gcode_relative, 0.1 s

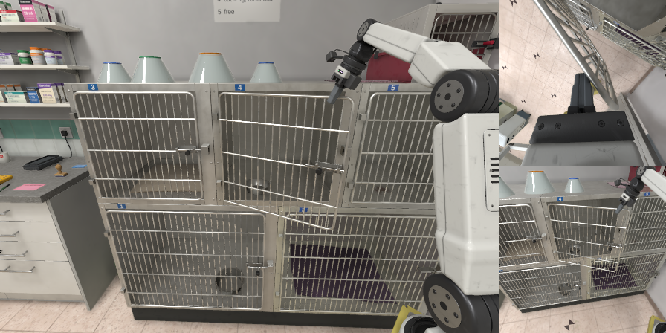R 513 -279 1421, 44 4 -90, -20 -97 -14, 0. Camera 176 415 1485, 66 -65 -37, -70 -71 0

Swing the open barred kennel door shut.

G91 G1 X-1.2 Y2.3 Z-0.5 A0.2 B0.2 C-1.1 S0.0
